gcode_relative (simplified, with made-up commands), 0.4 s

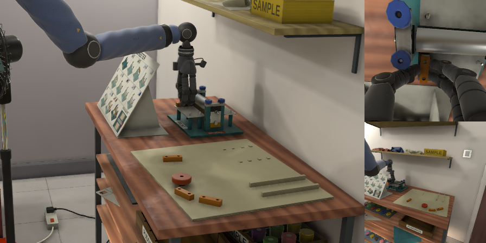R 898 -434 848, -2 -2 -100, -63 -78 3, 13, tips 0 -20 177, 15 16 178, -15 16 178. Base. Camera -1007 -1558 1464, 82 49 -30, 52 -85 4

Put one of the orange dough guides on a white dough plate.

G91 G1 X0.0 Y0.0 Z0.0 A0.0 B0.0 C0.0 S21.4
M100 (thumb) 0.0 -10.4 1.9
M100 (index) 0.0 9.3 1.8
M100 (middle) 0.0 9.3 1.7
